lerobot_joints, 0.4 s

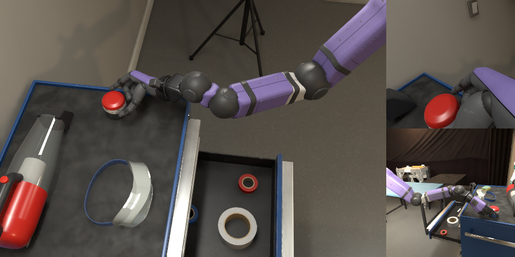R joints -30 34 72 50 -38 54, 707 203 1008, 72 41 -56, 49 -87 0, 48, tips 15 2 122, 16 93 121, 6 36 87, -8 32 78, -18 32 70. Torso joints 304. Camera 434 792 1848, 6 -53 -85, -99 -12 0
{"j1.pos": -29.8, "j2.pos": 34.2, "j3.pos": 72.3, "j4.pos": 50.2, "j5.pos": -38.1, "j6.pos": 53.8, "grip.pos": 51, "thumb_x.pos": 15.5, "thumb_y.pos": 1.8, "thumb_z.pos": 122.2, "index_x.pos": 15.6, "index_y.pos": 93.2, "index_z.pos": 121.5, "middle_x.pos": 6.1, "middle_y.pos": 36.1, "middle_z.pos": 86.7, "ring_x.pos": -8.4, "ring_y.pos": 31.6, "ring_z.pos": 78.2, "little_x.pos": -18.0, "little_y.pos": 32.4, "little_z.pos": 70.3, "t1.pos": 304.0}

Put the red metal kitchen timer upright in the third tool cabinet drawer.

{"j1.pos": -35.7, "j2.pos": 46.4, "j3.pos": 49.6, "j4.pos": 67.8, "j5.pos": -29.4, "j6.pos": 61.3, "grip.pos": 51, "thumb_x.pos": 15.8, "thumb_y.pos": 1.5, "thumb_z.pos": 122.4, "index_x.pos": 15.6, "index_y.pos": 93.7, "index_z.pos": 121.3, "middle_x.pos": 6.1, "middle_y.pos": 36.1, "middle_z.pos": 86.8, "ring_x.pos": -8.5, "ring_y.pos": 30.8, "ring_z.pos": 76.7, "little_x.pos": -17.7, "little_y.pos": 32.8, "little_z.pos": 71.0, "t1.pos": 304.0}
